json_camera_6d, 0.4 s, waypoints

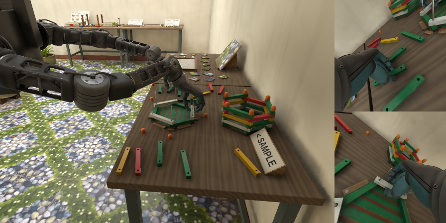R 117 -15 944, 3 88 47, 99 3 -12, 27, tips 15 26 124, 24 68 126, 6 68 126, -10 40 66. L 21 -141 1227, 1 88 48, -97 -11 22, 11, tips 15 -34 124, 24 -59 126, 7 -60 125, -10 -40 63. Base. Camera 1280, -1 -88 -48
{"right": {"position": [0.117, -0.015, 0.944], "rotation": [0.125, -0.465, 0.877, 0.992, 0.033, -0.124], "gripper": 0.027, "thumb": [0.015, 0.026, 0.124], "index": [0.024, 0.068, 0.126], "middle": [0.006, 0.068, 0.126], "ring": [-0.010, 0.040, 0.066]}, "left": {"position": [0.021, -0.141, 1.227], "rotation": [-0.246, 0.464, -0.851, -0.969, -0.109, 0.220], "gripper": 0.011, "thumb": [0.015, -0.034, 0.124], "index": [0.024, -0.059, 0.126], "middle": [0.007, -0.060, 0.125], "ring": [-0.010, -0.040, 0.063]}, "base": [0.000, 0.000, 0.000]}

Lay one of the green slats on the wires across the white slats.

{"right": {"position": [0.116, -0.082, 0.907], "rotation": [0.125, -0.465, 0.876, 0.992, 0.033, -0.124], "gripper": 0.027, "thumb": [0.015, 0.025, 0.124], "index": [0.024, 0.069, 0.126], "middle": [0.006, 0.068, 0.126], "ring": [-0.010, 0.040, 0.065]}, "left": {"position": [0.010, -0.172, 1.165], "rotation": [-0.232, 0.465, -0.854, -0.973, -0.101, 0.210], "gripper": 0.000, "thumb": [0.017, -0.051, 0.119], "index": [0.022, -0.048, 0.122], "middle": [0.006, -0.052, 0.121], "ring": [-0.010, -0.041, 0.058]}, "base": [0.000, 0.000, 0.000]}
